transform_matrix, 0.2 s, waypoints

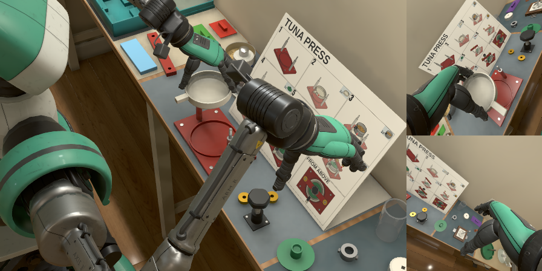R 402 -444 382, 0 0 -100, 100 0 0, 96, tips 15 -12 123, 21 106 124, 4 106 125, -13 107 122, -28 104 102. L 462 -4 174, 1 0 -100, -84 54 -1, 96, tips 15 12 123, 21 -107 124, 4 -106 125, -13 -101 122, -28 -99 105. Base. Camera 9 -838 1041, 31 60 -74, 88 -48 -1
right matrix: 0.000 1.000 -0.001 0.402 1.000 0.000 0.004 -0.444 0.004 -0.001 -1.000 0.382; gripper: 0.096; thumb: 0.015 -0.012 0.123; index: 0.021 0.106 0.124; middle: 0.004 0.106 0.125; ring: -0.013 0.107 0.122; little: -0.028 0.104 0.102
left matrix: -0.538 -0.843 0.009 0.462 -0.843 0.538 0.003 -0.004 -0.008 -0.006 -1.000 0.174; gripper: 0.096; thumb: 0.015 0.012 0.123; index: 0.021 -0.107 0.124; middle: 0.004 -0.106 0.125; ring: -0.013 -0.101 0.122; little: -0.028 -0.099 0.105
base: 0.000 0.000 0.000

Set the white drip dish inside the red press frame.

right matrix: 0.000 1.000 0.000 0.401 1.000 0.000 0.000 -0.441 0.000 0.000 -1.000 0.383
left matrix: -0.537 -0.843 0.010 0.462 -0.843 0.537 0.000 -0.001 -0.005 -0.008 -1.000 0.175; gripper: 0.089; thumb: 0.014 -0.028 0.127; index: 0.020 -0.083 0.129; middle: 0.004 -0.093 0.127; ring: -0.012 -0.096 0.123
base: 0.001 -0.016 -0.016
